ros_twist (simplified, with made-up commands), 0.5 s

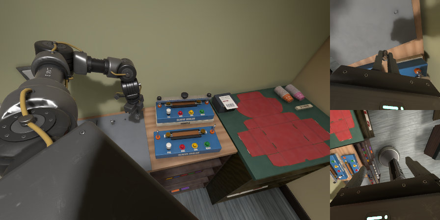R 370 -290 1365, 0 0 -100, -61 -79 0, 110. L 403 494 969, 0 0 -100, 96 27 0, 15. Head 40 49. Camera 111 50 1595, 51 42 -75, 64 -77 0

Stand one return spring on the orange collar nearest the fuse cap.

right_twist: {linear: {x: 0.000, y: 0.000, z: 0.000}, angular: {x: 0.00, y: 0.00, z: 0.00}}
right_gripper: {position: 0.110}
left_twist: {linear: {x: 0.000, y: -0.204, z: 0.085}, angular: {x: 0.00, y: -0.01, z: 0.14}}
left_gripper: {position: 0.009}
head: {pan: 0.00, tilt: 0.00}
